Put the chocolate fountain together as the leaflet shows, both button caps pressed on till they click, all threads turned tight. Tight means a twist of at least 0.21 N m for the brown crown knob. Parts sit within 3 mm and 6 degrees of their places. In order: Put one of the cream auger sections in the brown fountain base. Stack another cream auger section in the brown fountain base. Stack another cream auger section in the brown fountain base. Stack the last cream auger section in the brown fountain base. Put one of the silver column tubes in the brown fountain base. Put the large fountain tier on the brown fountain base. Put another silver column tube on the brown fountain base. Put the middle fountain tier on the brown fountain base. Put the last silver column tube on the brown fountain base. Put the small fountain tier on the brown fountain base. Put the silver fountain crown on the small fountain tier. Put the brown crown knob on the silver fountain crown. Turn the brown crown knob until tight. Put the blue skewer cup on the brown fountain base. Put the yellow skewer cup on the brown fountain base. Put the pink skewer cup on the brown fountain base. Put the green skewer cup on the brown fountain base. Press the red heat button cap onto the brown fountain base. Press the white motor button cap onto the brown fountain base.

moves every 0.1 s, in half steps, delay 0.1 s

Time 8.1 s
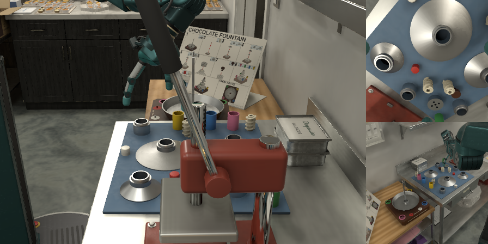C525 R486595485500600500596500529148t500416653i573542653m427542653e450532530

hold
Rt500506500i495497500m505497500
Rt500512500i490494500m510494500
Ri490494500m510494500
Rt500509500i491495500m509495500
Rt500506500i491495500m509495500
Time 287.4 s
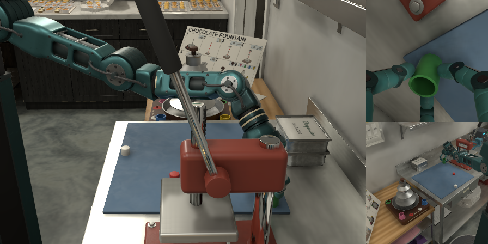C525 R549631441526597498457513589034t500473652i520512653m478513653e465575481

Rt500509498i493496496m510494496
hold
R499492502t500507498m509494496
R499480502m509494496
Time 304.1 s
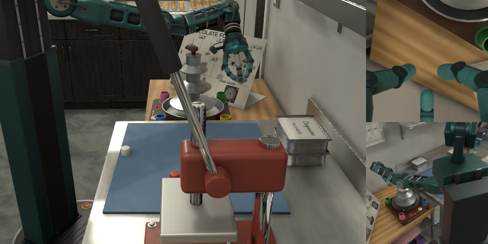C525 R553621601518598488506510599035t500475652i521512651m477513651e480575609

R497474392503492508500t500501500i499499500m501499500
R487478392503492508500t500498501i502501501m500500501
R479482392503492508500i502501501m500500501
R471486393503492508500
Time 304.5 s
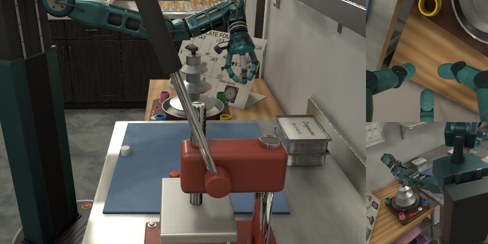C525 R551616579513599492500508600035t500474652i522513652m477513652e480580596

R465490396503492508500
R461490398502492507500
R458492398502492507500
R453494399503494508500
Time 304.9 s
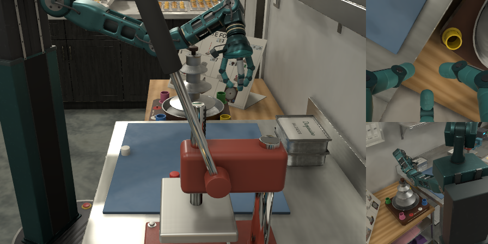C525 R543614557508600495494505600036t500474652i523513652m477513653e478587583

R451496400502494507500
R450498402502496507500
R449500403502496507500
R446502403503496505500
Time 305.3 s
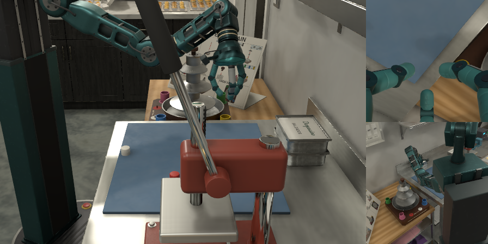C525 R533614539504600497490503599036t500474652i523513652m477513653e475590573

R446504403502496504500
R446504403500498503500
R445506405500498503500
R445508405
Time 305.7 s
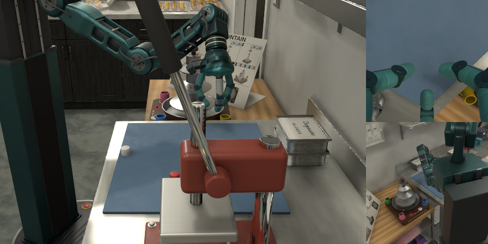C525 R520615517501600499488501599036t500474652i523513652m477513653e468593558

R445508405502500501500
R446510403
R446514403
R447516405
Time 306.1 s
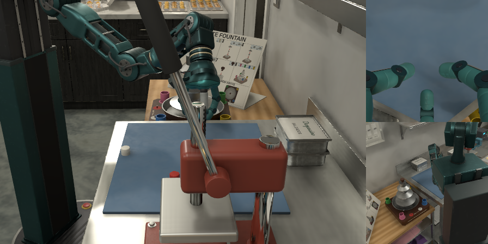C525 R509617497500600500488500599036t500474652i523513652m477513653e461594547

R449518403
R453518401
R457520403500502500500
R464522413
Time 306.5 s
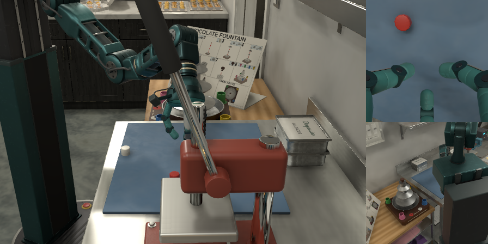C525 R500620479500600500488500599036t500474652i523513652m477513653e456592539

R472520426
R483516449
R492508469
hold
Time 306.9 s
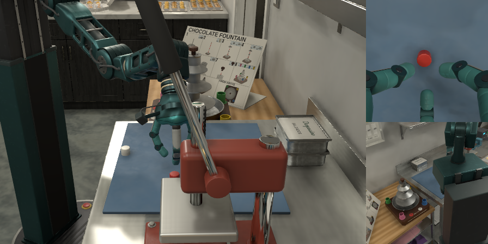C525 R495624465499600501488499599036t500474652i523513652m477513653e452586530

R500500497
hold
hold
R500512500
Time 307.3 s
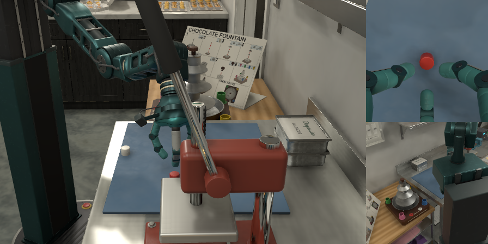C525 R494625464500600500488500599036t500474652i523513652m477513653e451585530

R500526500
R499538502
R499540502
R500540500
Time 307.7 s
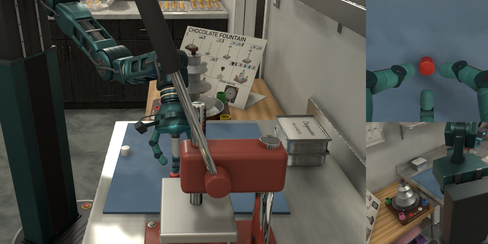C525 R494630464500600500488500599036t500474652i523513652m477513653e451587530

R500538500
R500530500
R500520500
R500510500
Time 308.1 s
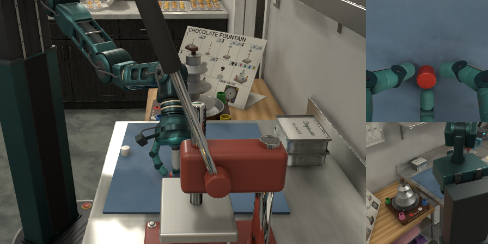C525 R494638464500600500488500599036t500474652i523513652m477513653e450590531

hold
hold
hold
Rt500505500i496498500m505497500
hold
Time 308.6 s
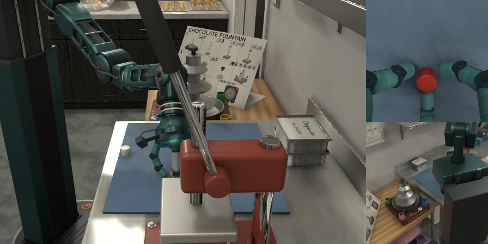C525 R494638464500600500488500599036t500474652i523513652m477513653e450590531

Rt500505500i496498500
Rt500505500i496498500m505497500
Rt500505500i496498500m505497500
Rt500505500i496498500m505497500
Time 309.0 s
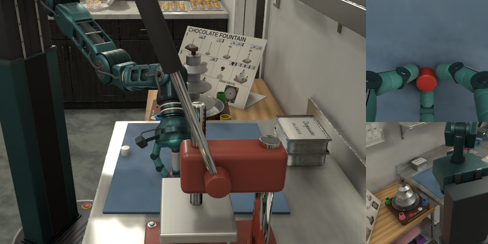C525 R494638464500600500488500599024t500480653i518510653m483510653e450590531

Rt500501499i498499499m502499499
Rt500504497i494497497m506496496
Rt500508496i490494495m510494494
Rt500509496i489494494m512493493
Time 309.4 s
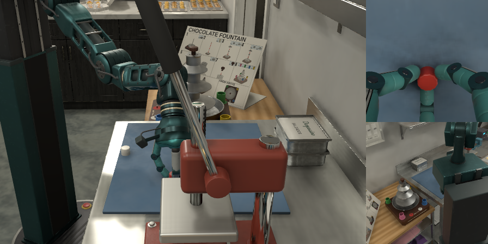C525 R494638464500600500488500599022t500481652i517510653m484509653e450590531

Rm511494494
hold
Rm510494495
hold
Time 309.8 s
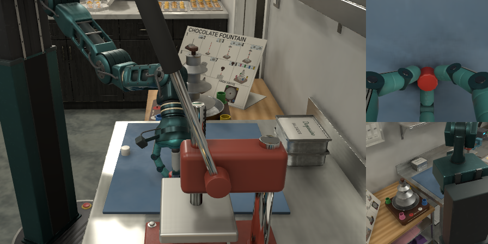C525 R494638464500600500488500599020t500482652i517510652m485509652e450590531

hold
R500496500
R500490500e499492502
R500478500e499480502
R500468500e499468502
R500458500e500462500
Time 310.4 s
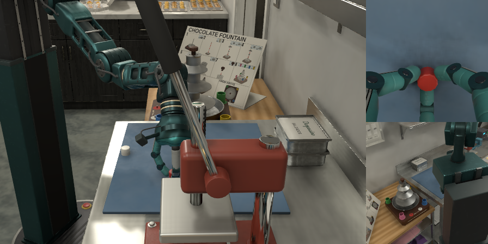C525 R494636464500600500488500599020t500482652i517510652m485509652e450588531

R500450500e500460500
R500456500e500462500
R500462500e499464502
R500466500e499466502
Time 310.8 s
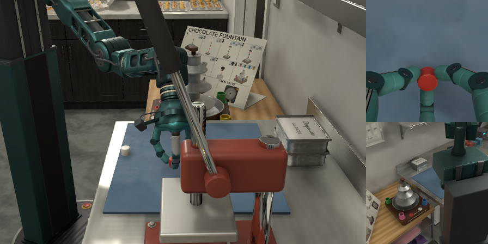C525 R494626464500600500488500599020t500482652i517510652m485509652e450578531

R500466500e499466502
R500466500e499466502
R500464500e499466502
R499466502e499468502
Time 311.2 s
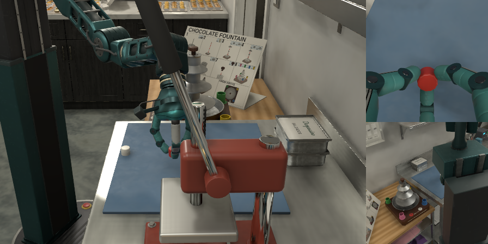C525 R494618464500600500488500599020t500482652i517510652m485509652e450571531

R500466500e499466502
R500468500e499466502
R500464500e499464502
R500462500e499462502
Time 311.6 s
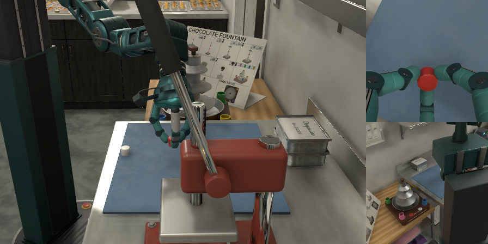C525 R494612464500600500488500599020t500482652i517510652m485509652e450566531

R500462500e499462502
R500464500e499464502
R500464500e499464502
R500464500e499464502
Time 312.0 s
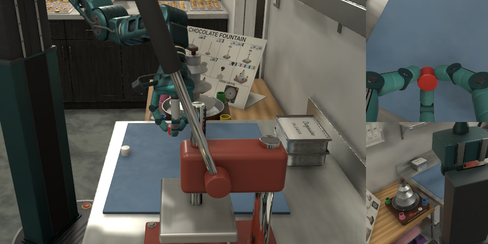C525 R494603464500600500488500599020t500482652i517510652m485509652e450556531

R500462500e499464502
R500464500i490493495e499464502
R500464500e499464502
R500464500i490493495e499464502
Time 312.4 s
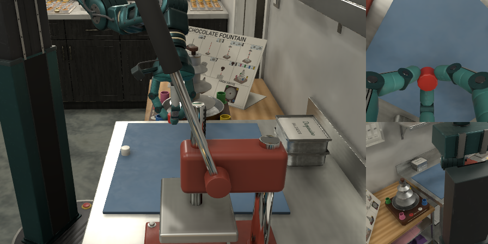C525 R494597464500600500488500599020t500482652i517510652m485509652e450550531

R502464501i490493495e499464502
R502464501i490493495e499464502
R500466500i490493495e499466502
R500474500i490493495e499468502
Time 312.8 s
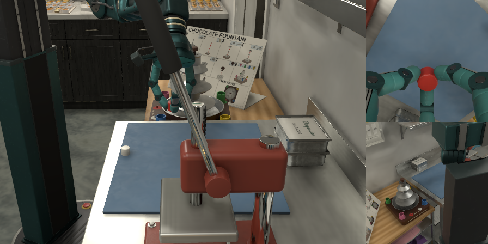C525 R494589464500600500488500599020t500482652i517510652m485509652e450543531

R500484500i490493495e497474503
Ri490492495e497486503
Ri490492495
Ri490492494m509494495
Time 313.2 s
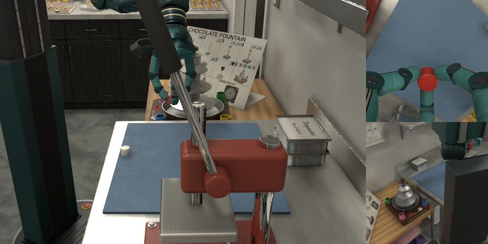C525 R494585464500600500488500599020t500482652i517510652m485509652e450537531

Ri490492494m509494495
Ri490492494m509494495
R498502509i490492495m510494496
R494508534t500506498i494494497m506495498
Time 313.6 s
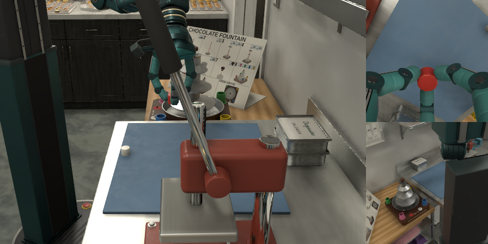C525 R494586464500600500488500599020t500482652i516509652m485509652e450538532

R489520565500498500500i494494497
R486528590i493494496m507495496
R483534606500498500500t500507496i492493495m509494495
R482536611500498500500t500508497i491492495m510493495
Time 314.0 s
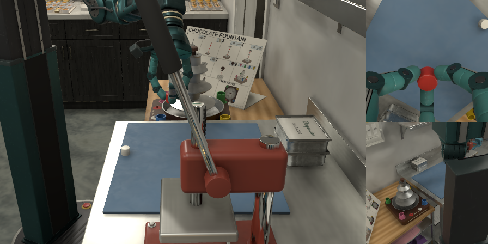C525 R492590478500600499488501599020t500482652i517510652m484509653e445556544

R483536609t500509496i490492495m510493495
R483538609502498501500i490492495m510493495
R484538608502496501500i490492495m510493495
R486540609i490492495m510493495
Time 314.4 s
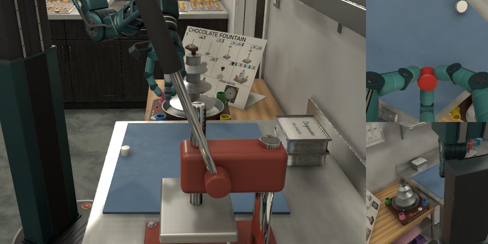C525 R489597499501600499486502599020t500482652i517510652m485509652e440567556

R486538609502498501500i490492495m510493495
R484540610502498501500i490492495m510493495
R486540609503496500500i490492495m510493495
R486542609i490492494m510493495
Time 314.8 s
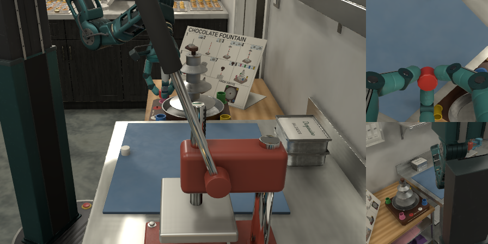C525 R486605521500600499484501599020t500482652i517510652m485509652e432576570

R487542607502498501500i490492494m510493495
R485542606502498501500t500506498i494494497m506495497
R485542606502498501500t500507497i493493496m508494496
R487542607502496501500i492493495m509494495
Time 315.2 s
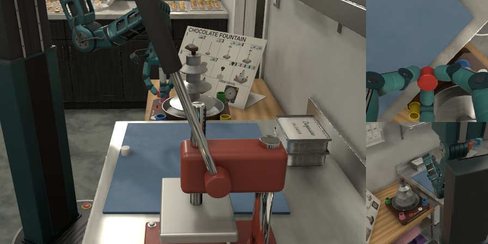C525 R483613544500600499482501598020t500482652i516510652m485509652e422581582

R487544607t500506497i493494496m506495496
R488544606t500507497i492493496m507494496
R487546605503498500500t500508497i491492496m509494496
R487546605t500509496i490492494m510493495
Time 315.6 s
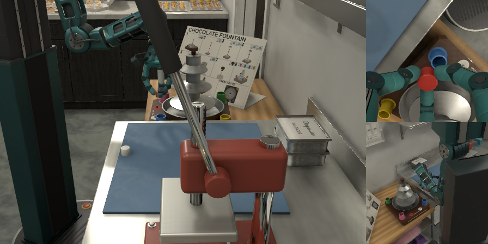C525 R480624569500600499481501598020t500482652i517510652m484509652e412584589

R487546605503498500500i490492494m510493495
R487548605502498501500i490492494m510493495
R488548606i491492495m510493495
R490548604503498500500i491492495m510493495
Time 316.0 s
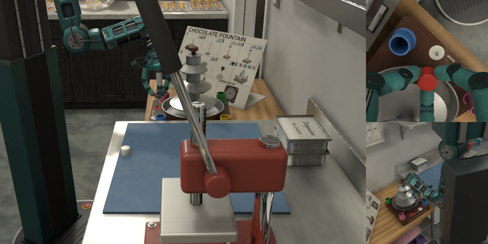C525 R477634591500600499479501598020t500482652i516509652m485509652e410584592

R490548597503498500500i491492495m510493495
R491542582i491492495m510493495
R493536557i491492495m510493495
R498536527i491492495m510493495
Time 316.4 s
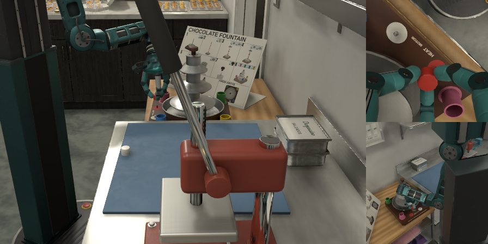C525 R475642608500600499478501598020t500482652i516509652m485509652e412583596

R499534507t500507497i492493496m508494496
R500518500t500506498i494494497m506495497
Ri494494497m506495497
Rt500506497i494494496m506495497
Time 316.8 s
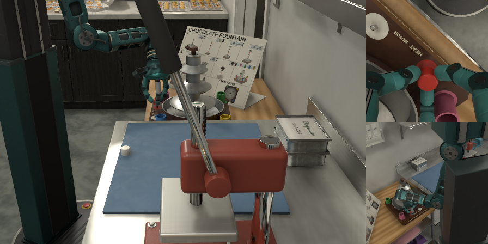C525 R474648612500600500478500598020t500482652i517510652m484509652e413583597

R500500500i493494496m506495497
R502502501i493494496m506495497
R503510500i493494496m506495497
R503514500i494494497m506495497
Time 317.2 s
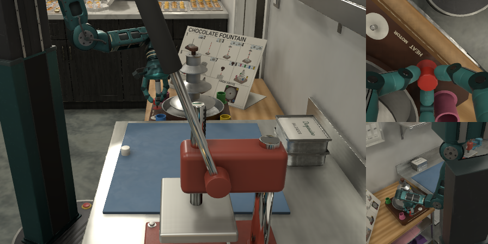C525 R474649612500600500478500598020t500482652i517510652m484509652e413583597

R503516500i494494497m506495497
R501512498i494494497m506495497
R500508500i493494497m506495497
R500502500i493494496m506495497
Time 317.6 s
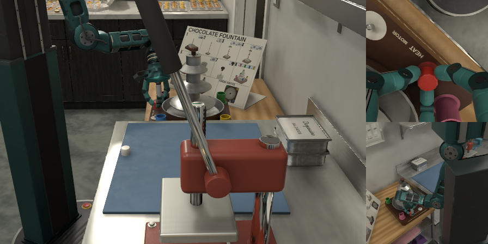C525 R475652612500600500478500598020t500482652i517510652m484509652e414583597

Ri493493496m506495497
Ri493493496m506495497
R500502500t500508497i491492495m509493495
R500504500t500510495i488490493m512492493
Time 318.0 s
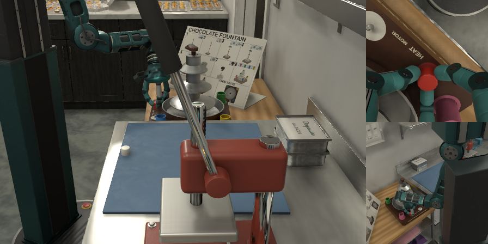C525 R475652612500600500478500598020t500482652i517510652m484509652e414583597

R500508500i488490493m512491494
R500510500i488490493m512492494
R500510500t500510496i488490493m512492494
R498512499t500512495i486489492m513491493
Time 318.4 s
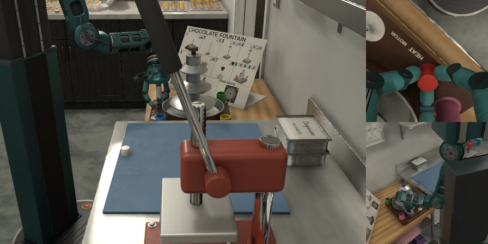C525 R475653612500600500478500598019t500482651i516509652m485509652e414583597

R498514499t500513494i485488491m515490491
Rt500515493i483487489m517489490
Ri483487490m516489491
Ri483487490m516489491
Ri483487490m516489491
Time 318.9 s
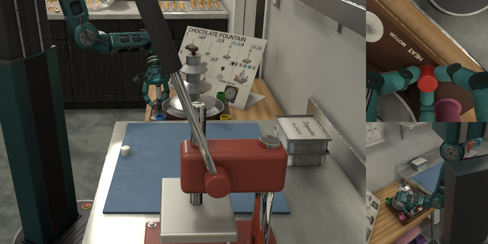C525 R475653612500600500478500598018t500483652i516509651m486508652e414583598

R500508500i483487490m516489491
R500502500i483487490m516489490
R500494500i484487490m516489490
R498490499i484487490m516489491
R498486499t500513494i485488491m514490492
Rt500515493i483487490m516489490
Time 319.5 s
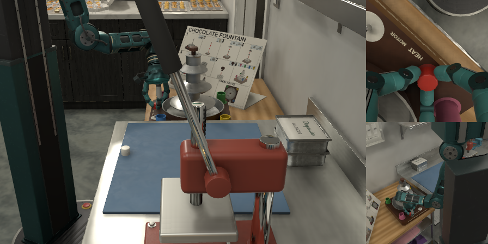C525 R475653612500600500478500598019t500482652i516509652m485509652e414583597

R500490500500500500500i483487490m517488490
Ri484487489m517488489
Ri483487489m517488489
Rt500509496i490492494m511493494
R500496500t500501499i498499499m502499499
R500498500t500499500i501500500m499500500
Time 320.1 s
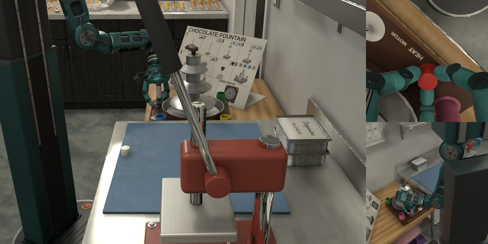C525 R475652612499600500478500598020t500482652i516509652m485509652e414583597

Rt500499500i501501500m498501500
R498500499t500498500i501501500m498501500
Rt500498500i501501500m498501500
Rt500497500i502501500m497501500
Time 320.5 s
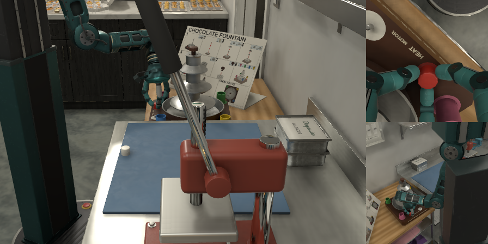C525 R475652612500600500478500598024t500480652i518511653m483510653e414583597

hold
Ri501500500m498501500
R497502500t500499500
hold
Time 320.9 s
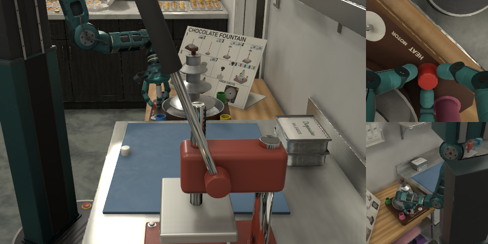C525 R475652612500600500478500598029t500477652i520512653m481511653e414583597

hold
hold
R500480500t500497500i503502500m497502500
R498460499
R500454494
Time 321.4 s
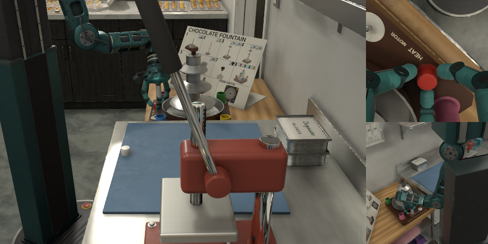C525 R475650612500600500478500598032t500475653i521512653m479512653e413583597

R497460485
R491468458
R486474430
R482478408500502500500
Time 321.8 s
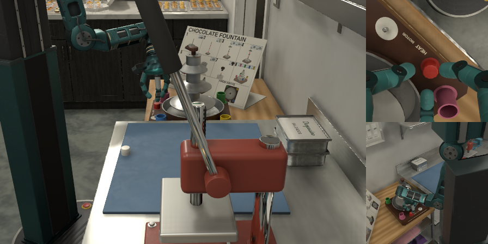C525 R474643608500600500478500598036t500474653i523513653m477513653e411584595

R481480397500504500500
R481482394
R482484395497504500500
R482486395497504500500
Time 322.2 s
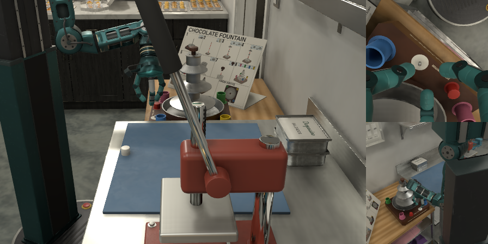C525 R469638585500600501480499598036t500474653i523513653m477513653e401585589

R483486393497504500500
R485486392498504499500
R485486392498504499500
R485486392497504500500
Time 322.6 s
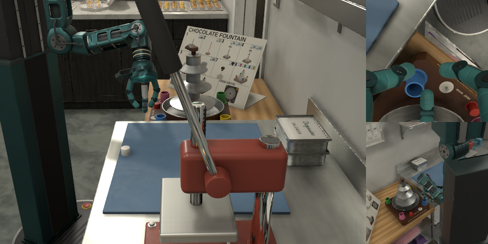C525 R466635565500600501483499598036t500474653i523513653m477513653e398584590

R487486392496504499500
R490486392
R492486393498502499500
R493484391
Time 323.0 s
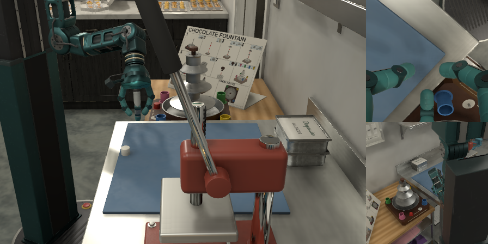C525 R463632543500600500485500599036t500474653i523513653m477513653e402584589

R493484391498504499500
R493484391
R492482393
R492480396499502502500
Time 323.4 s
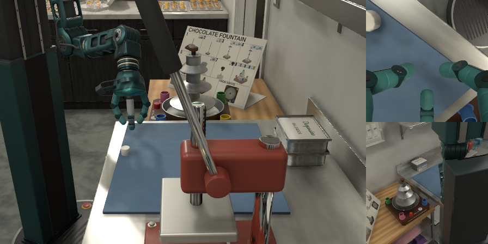C525 R461629517501600500487500599036t500474653i523513653m477513653e412583577

R493480404
R496484425
R496490449
R497494476
